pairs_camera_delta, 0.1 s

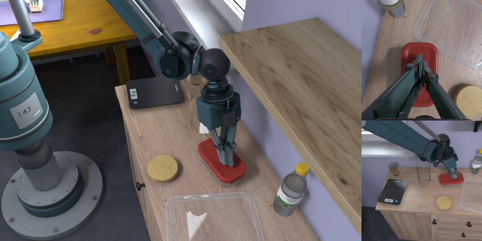R 135 112 995, 16 85 50, -86 37 -36, 0. Camera 896, 2 -68 -73

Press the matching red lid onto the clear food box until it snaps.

position x=+1 y=+12 z=+10 rotation rx=-1.0 ry=+0.1 rz=-0.3
